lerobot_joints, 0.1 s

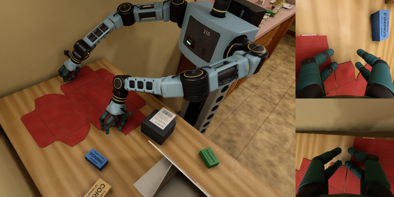R joints 76 42 -101 59 -117 47 16, 666 -380 801, 47 -20 -86, -85 -36 -38, 14, tips 19 -15 131, 19 15 131, -19 7 128, -19 -15 131. L joints 84 6 -113 68 -113 72 85, 574 58 806, 35 25 -90, 90 16 40, 53, tips 19 36 131, 19 -33 131, -19 -25 129, -19 36 131. Torso joints 681. Base. Camera 779 565 1541, -43 -57 -70, -86 50 11
{"right_j1.pos": 75.6, "right_j2.pos": 41.6, "right_j3.pos": -100.6, "right_j4.pos": 59.4, "right_j5.pos": -117.5, "right_j6.pos": 46.7, "right_j7.pos": 16.2, "right_grip.pos": 12, "right_thumb_x.pos": 18.6, "right_thumb_y.pos": -15.0, "right_thumb_z.pos": 131.2, "right_index_x.pos": 18.6, "right_index_y.pos": 14.8, "right_index_z.pos": 131.2, "right_middle_x.pos": -18.6, "right_middle_y.pos": 7.0, "right_middle_z.pos": 128.1, "right_ring_x.pos": -18.6, "right_ring_y.pos": -14.9, "right_ring_z.pos": 131.2, "left_j1.pos": 84.1, "left_j2.pos": 5.8, "left_j3.pos": -113.3, "left_j4.pos": 68.2, "left_j5.pos": -113.5, "left_j6.pos": 71.5, "left_j7.pos": 85.1, "left_grip.pos": 48, "left_thumb_x.pos": 18.6, "left_thumb_y.pos": 36.2, "left_thumb_z.pos": 131.0, "left_index_x.pos": 18.6, "left_index_y.pos": -33.4, "left_index_z.pos": 130.7, "left_middle_x.pos": -18.6, "left_middle_y.pos": -25.1, "left_middle_z.pos": 129.2, "left_ring_x.pos": -18.6, "left_ring_y.pos": 35.9, "left_ring_z.pos": 131.1, "t1.pos": 681.1, "forward.pos": 0.0, "left.pos": 0.0, "turn_left.pos": 0.0}

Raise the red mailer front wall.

{"right_j1.pos": 77.1, "right_j2.pos": 47.7, "right_j3.pos": -102.2, "right_j4.pos": 68.8, "right_j5.pos": -117.0, "right_j6.pos": 55.4, "right_j7.pos": 18.2, "right_grip.pos": 13, "right_thumb_x.pos": 18.6, "right_thumb_y.pos": -15.9, "right_thumb_z.pos": 131.2, "right_index_x.pos": 18.6, "right_index_y.pos": 15.1, "right_index_z.pos": 131.3, "right_middle_x.pos": -18.6, "right_middle_y.pos": 22.1, "right_middle_z.pos": 133.1, "right_ring_x.pos": -18.6, "right_ring_y.pos": -15.1, "right_ring_z.pos": 131.3, "left_j1.pos": 83.4, "left_j2.pos": 6.7, "left_j3.pos": -111.2, "left_j4.pos": 73.1, "left_j5.pos": -107.6, "left_j6.pos": 75.6, "left_j7.pos": 86.2, "left_grip.pos": 51, "left_thumb_x.pos": 18.6, "left_thumb_y.pos": 36.5, "left_thumb_z.pos": 131.0, "left_index_x.pos": 18.6, "left_index_y.pos": -37.4, "left_index_z.pos": 130.7, "left_middle_x.pos": -18.6, "left_middle_y.pos": -45.1, "left_middle_z.pos": 131.2, "left_ring_x.pos": -18.6, "left_ring_y.pos": 36.6, "left_ring_z.pos": 131.1, "t1.pos": 680.6, "forward.pos": -0.2, "left.pos": 0.1, "turn_left.pos": 0.0}
